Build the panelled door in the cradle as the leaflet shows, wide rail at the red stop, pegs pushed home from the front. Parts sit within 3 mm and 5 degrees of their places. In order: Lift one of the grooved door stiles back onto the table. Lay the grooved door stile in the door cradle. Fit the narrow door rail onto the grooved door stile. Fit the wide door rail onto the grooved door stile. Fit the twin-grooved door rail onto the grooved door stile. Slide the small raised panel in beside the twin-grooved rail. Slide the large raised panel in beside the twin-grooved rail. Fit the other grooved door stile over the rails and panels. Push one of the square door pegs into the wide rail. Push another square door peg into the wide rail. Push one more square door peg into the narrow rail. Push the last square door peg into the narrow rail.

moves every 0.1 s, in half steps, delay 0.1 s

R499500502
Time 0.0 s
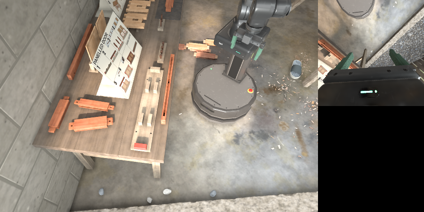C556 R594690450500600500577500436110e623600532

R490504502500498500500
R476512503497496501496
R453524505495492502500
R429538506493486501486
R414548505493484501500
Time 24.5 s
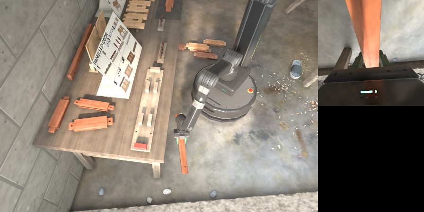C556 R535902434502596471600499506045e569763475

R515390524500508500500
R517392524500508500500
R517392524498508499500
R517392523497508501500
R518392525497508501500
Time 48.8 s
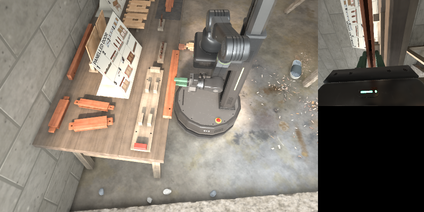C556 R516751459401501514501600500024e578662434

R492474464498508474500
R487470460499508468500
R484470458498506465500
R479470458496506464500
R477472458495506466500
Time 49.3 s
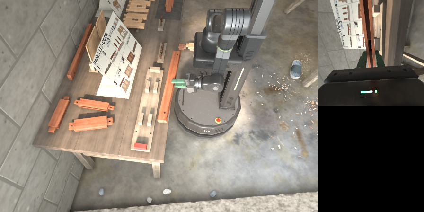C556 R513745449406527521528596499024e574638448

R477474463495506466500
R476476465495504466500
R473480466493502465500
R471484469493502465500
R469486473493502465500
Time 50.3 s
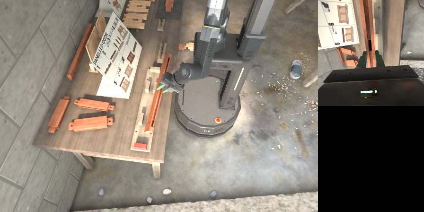C556 R496736432446582519582557488024e560617474

R467502485488498467500
R469504486488498467500
R471512487488498467500
R472518490488496467500
R474524493490496468500
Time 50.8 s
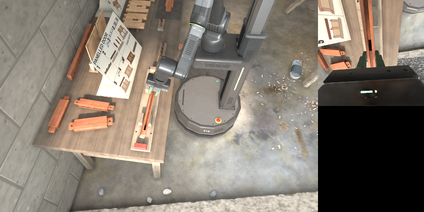C556 R486738427475597509595526485024e550618476

R479528496490496472500
R488524498491498479500
R496514500494498486500
R500504500
hold
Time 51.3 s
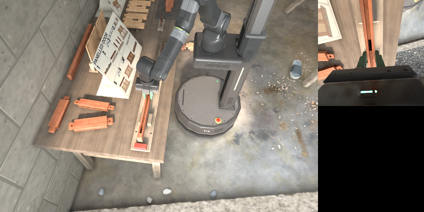C556 R481744425498600500599502487024e539624475

R504498502500500500500
hold
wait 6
R502502505501500498500
R501508507504500497500
R501510507
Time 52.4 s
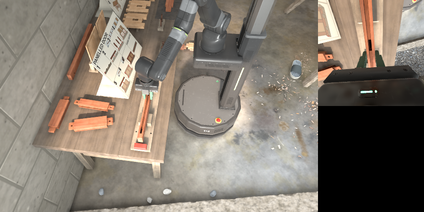C556 R481745425500600500599500487024e538624475

R503510504
R503510504502500501500
R504510502
R503508499
R504508497
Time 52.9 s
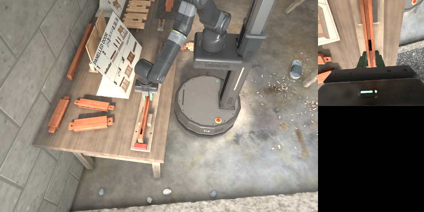C556 R481748426501600503599500487024e537626473

R503508499
R502508501
R504508502497500501500
R503510504
R503510504497500501500
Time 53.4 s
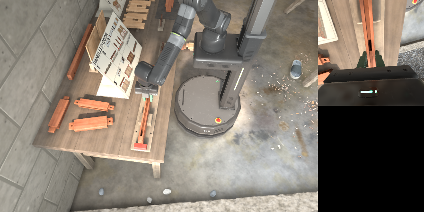C556 R481751425501600502599500487024e536628472

R503510504497500501500
R503508504
R503508504498500499500
R503510504
R503510504
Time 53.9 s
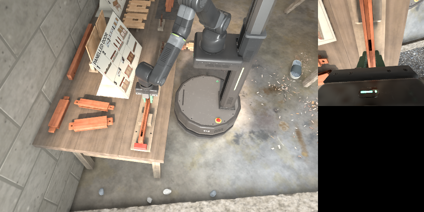C556 R481753426500600500599500487024e535628471

R503498504
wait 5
R503502504
R503504504
hold
hold
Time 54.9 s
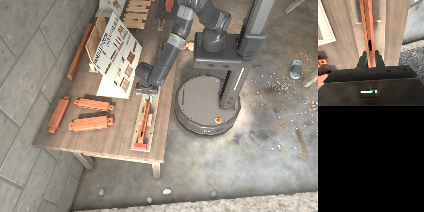C556 R481754426501600500599499487024e535629471

hold
R503498504
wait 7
R503500504500500500516
hold
hold
hold
hold
R504500502
R504496500
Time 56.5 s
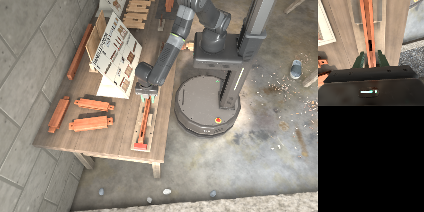C556 R481754426501600500599499487040e535628471

R504484502
R502468501
R501450503
R496440503501496503500
R486452502505488507500
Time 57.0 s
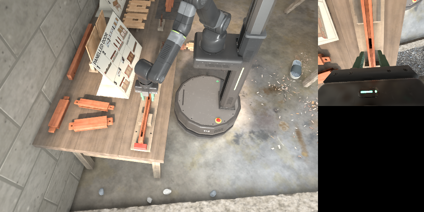C556 R481747426501600500599499487040e537625474

R472474501511482510503
R456492502514476512500
R444498503515472515507
R440500502517468516500
R438502502517468516505
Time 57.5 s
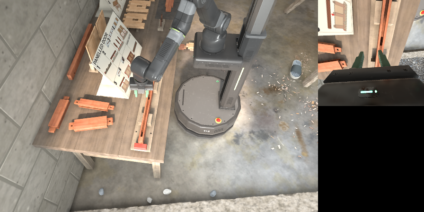C556 R471740426491599508599508506047e536626473

R436502501517470516500
R436500501517470516505
R435498500517468516500
R435498500516468517505
R434500501516470517500
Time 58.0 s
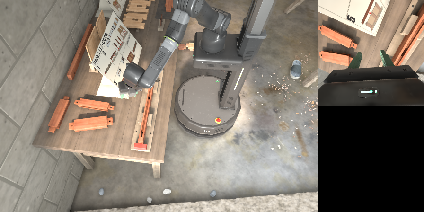C556 R453740425474595519591518536057e531634469

R435498500517470516505
R435498500517468516500
R435498500517468516505
R435498500517470516500
R435502500518470514504
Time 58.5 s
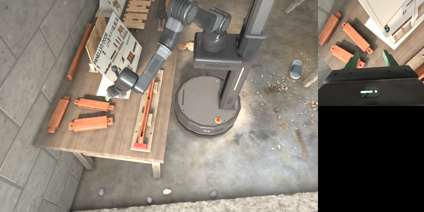C556 R435740425456587523574521564072e525641466

R436504501518468514500
R439508504519468515500
R439510504519470515500
R442516503518470514500
R447520502519470512500
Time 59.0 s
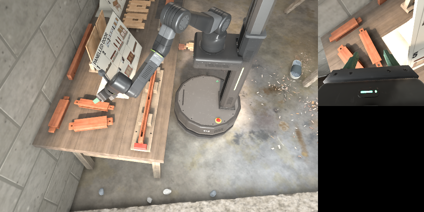C556 R417742425439576522550515585076e517650465

R453522505519470512500
R460522511518470509500
R468518517516472508500
R479514518512480506500
R490508515507488504500
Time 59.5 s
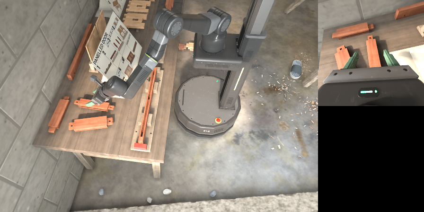C556 R404747426428567516524503597076e510656466

R499502511504494502500
R503500506
hold
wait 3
R503498504
R502496505
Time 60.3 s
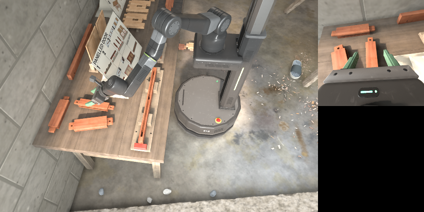C556 R402748427426566514519500598076e509657468

hold
hold
hold
R495508504
R486520506
R477536509499498502500
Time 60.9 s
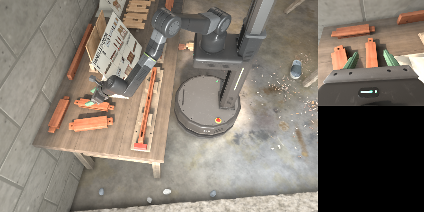C556 R401748428426566514519500598076e508657468

R475544509
R485548508
R497546505
R504538505
R504526505
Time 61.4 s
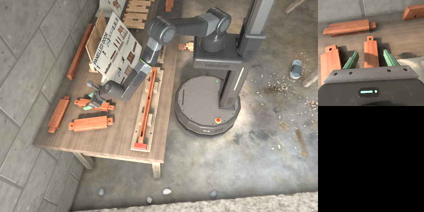C556 R396760428426566513518500598076e503667467

R504514505
hold
hold
R504498505500500500460
R504498505500500500460
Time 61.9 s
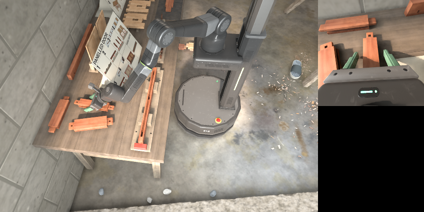C556 R396764428426566513518500598076e502670467

R505498503500500500460
hold
R504500505499500502460
R504500505499500502490
R503500506502500501490
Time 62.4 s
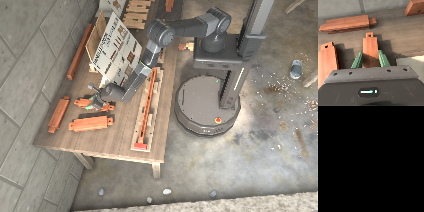C556 R396763428426566513518500598044e503670467

R504500505502500501490
hold
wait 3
R504488505
R504476505
R504458505
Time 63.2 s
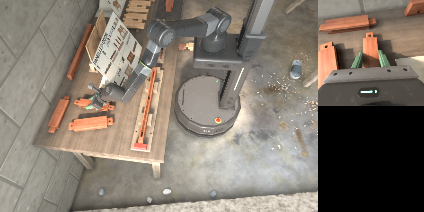C556 R396763428426566514518500598044e503670467

R504450505
R504456505
R504468505
R504484505
hold
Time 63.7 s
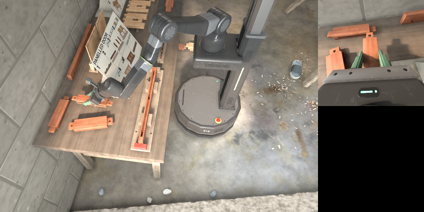C556 R396753428426566514518500598044e505663468

hold
R513484498497500496500
R523468490496500491500
R539444482493500483500
R550428481492500476500
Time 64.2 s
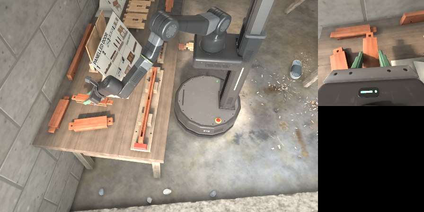C556 R398749427428568512517501598044e507660468

R559414486489498469500
R564412495489496465500
R568412504490494463500
R570414509488494462500
R570418516488494462500
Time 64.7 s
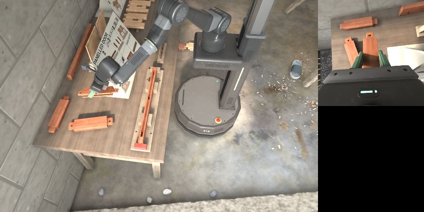C556 R412728424449586504515505599044e517642472

R574426523491494461500
R577436529491494461500
R581444535491494461500
R586462547494494461500
R591482554495494461500
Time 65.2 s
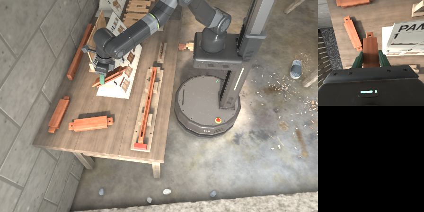C556 R432710429481598492512510599044e524627483

R596500559496496460500
R598512563499498459500
R594526570501498460500
R591534577501498460500
R586538581501500460500
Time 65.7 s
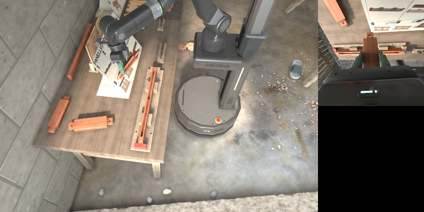C556 R456710444516598489512509599044e529618493

R581540583502500462500
R578544584503500463500
R575546582503500463500
R570548577503498463500
R562546571502498465500
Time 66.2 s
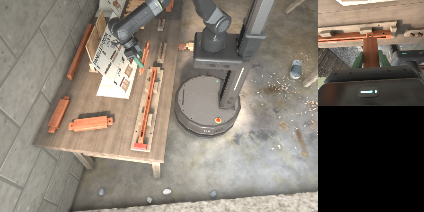C556 R477721464547587490514504599044e527617500

R548536555502500474500
R532524535502500483500
R518512518500500491500
hold
hold
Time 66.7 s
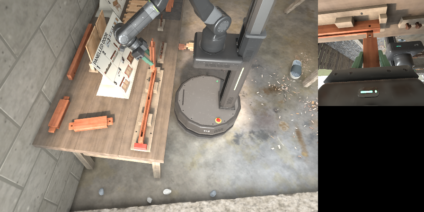C556 R487729476564576491513501599044e521620502

hold
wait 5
R504502502
R504508502501500498500
R504510502
R502512501500498500500
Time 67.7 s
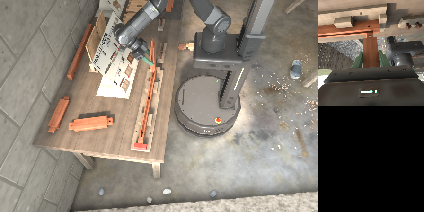C556 R488730476565575491513500599044e520621502

R504512502
R504512502
R502512501
R502512501
R501512503
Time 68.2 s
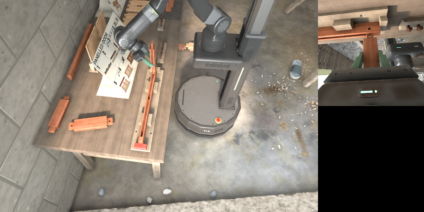C556 R488733476565575492513500599044e518622501

R503510504
R503510504
R502512501
R502512501
R502512501
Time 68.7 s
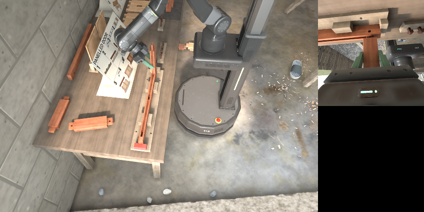C556 R488736476565575492513500599044e517624500

R504512502
R504512502
R502512501
R502510501
R502514501
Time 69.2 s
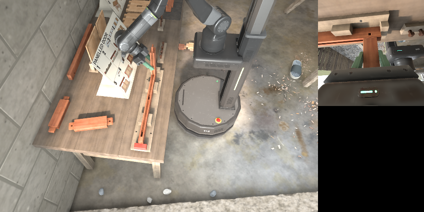C556 R488738476565575492513500599044e516625499

R504500502
hold
R504500502
hold
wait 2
R502500501500500500532
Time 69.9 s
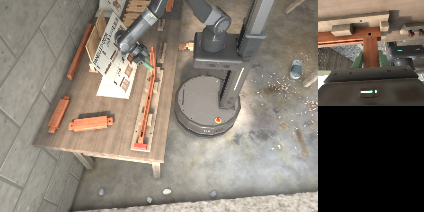C556 R488738476565576492513500599044e516625499

hold
hold
hold
hold
hold
hold
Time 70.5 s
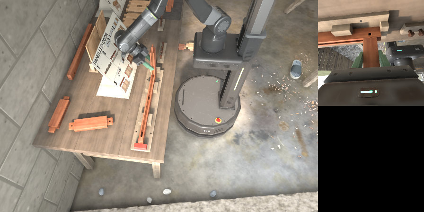C556 R487738476565575492513500599054e516625499

hold
hold
hold
R500496504
R491486504
R477472506
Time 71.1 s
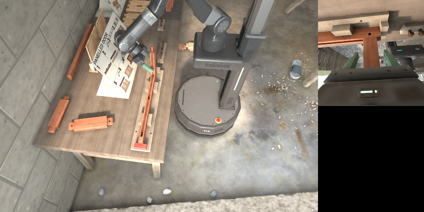C556 R487738476565575492513500599076e516625499

R463458506502502501500
R461452505505506503500
R469458499514514507500
R476470494522520509505
R479480489524522510500
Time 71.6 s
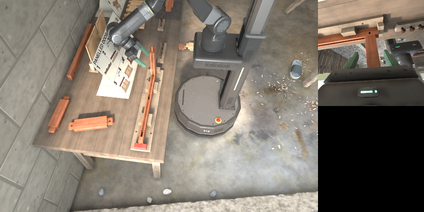C556 R478727476562578493520493598076e517623502

R480488487524524510509
R481492488525524508500
R483496484523524508503
R484502483524526506500
R485506481522526505504
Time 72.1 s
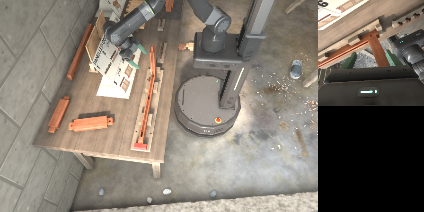C556 R472724472555584499542474587088e519623499

R488510480522526505500
R489510478522528505500
R491512479521528502500
R490516481521526502500
R491518482519524503500
